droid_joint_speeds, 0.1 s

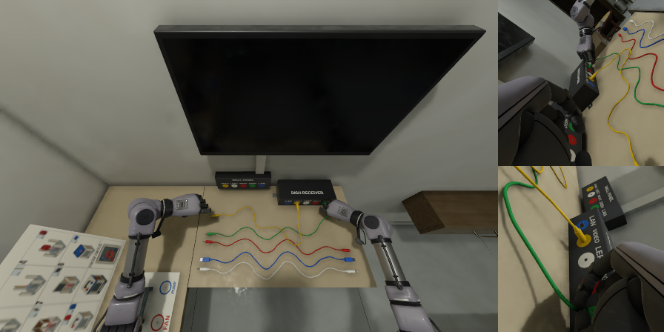R joints 3 33 88 78 -53 -92, 517 -373 29, 52 1 -86, 35 91 22, 0, tips 14 38 108, 21 51 110, 5 45 62, -12 43 56, -28 40 51. L joints 7 19 113 69 -85 -70, 472 190 142, 31 -27 -91, -8 95 -30, 10, tips 16 -29 108, 22 -64 109, 5 -43 74, -11 -40 66, -27 -38 59. Torso joints 466. Base. Head 0 55. Camera 230 0 808, 57 0 -82, 0 -100 0

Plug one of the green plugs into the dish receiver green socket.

[0.00, 0.00, 0.00, 0.00, 0.00, 0.00, 1.00, 0.000, -0.012, 0.004, 0.005, 0.010, 0.009, 0.000, 0.000, 0.000, 0.000, 0.000, 0.000, 0.000, 0.000, 0.000, 0.00, 0.00, 0.00, 0.00, 0.00, 0.00, 0.90, 0.000, 0.000, 0.000, 0.000, 0.000, 0.000, 0.000, 0.000, 0.000, 0.000, 0.000, 0.000, 0.000, 0.000, 0.000, 0.000, 0.000, 0.000, 0.00, 0.00, 0.00]
